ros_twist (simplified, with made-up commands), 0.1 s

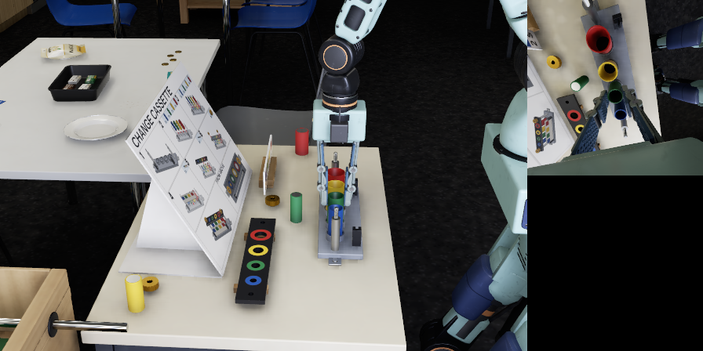R 374 -61 884, 1 1 -100, -100 0 -1, 30. Base. Camera 408 1173 1548, 8 -89 -45, -100 -8 -2

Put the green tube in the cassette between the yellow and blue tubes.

twist: {linear: {x: 0.000, y: 0.002, z: -0.003}, angular: {x: 0.00, y: 0.00, z: 0.00}}
gripper: {position: 0.040}
cmd_vel: {linear: {x: 0.000, y: 0.000}, angular: {z: 0.00}}
